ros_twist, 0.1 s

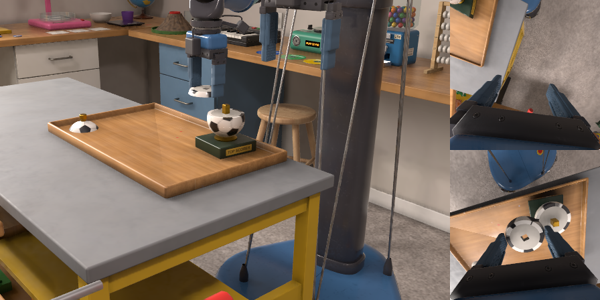R 369 -128 137, 0 -1 -100, 29 96 0, 79. L 576 223 276, 0 0 -100, 0 100 0, 94. Base. Camera 1324 651 426, -75 -57 -34, -61 79 1

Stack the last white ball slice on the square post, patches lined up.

right_twist: {linear: {x: 0.032, y: 0.167, z: -0.005}, angular: {x: 0.00, y: 0.01, z: -0.83}}
right_gripper: {position: 0.078}
left_twist: {linear: {x: 0.000, y: 0.000, z: 0.000}, angular: {x: 0.00, y: 0.00, z: 0.00}}
left_gripper: {position: 0.094}
cmd_vel: {linear: {x: 0.000, y: 0.000}, angular: {z: 0.00}}
